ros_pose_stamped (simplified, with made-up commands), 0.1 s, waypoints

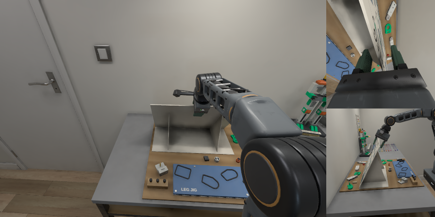R 577 57 253, 50 1 -86, 86 2 50, 50. Base. Camera 28 173 622, 82 6 -57, 7 -100 0
pose: {position: {x: 0.5772, y: 0.0566, z: 0.2529}, orientation: {x: 0.676, y: 0.689, z: 0.186, w: 0.182}}
gripper: {position: 0.0496}
base: {forward: 0.0000, left: 0.0000, turn_left: 0.000}

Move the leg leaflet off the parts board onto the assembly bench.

pose: {position: {x: 0.5788, y: 0.0565, z: 0.2500}, orientation: {x: 0.678, y: 0.688, z: 0.184, w: 0.181}}
base: {forward: -0.0001, left: 0.0000, turn_left: 0.001}
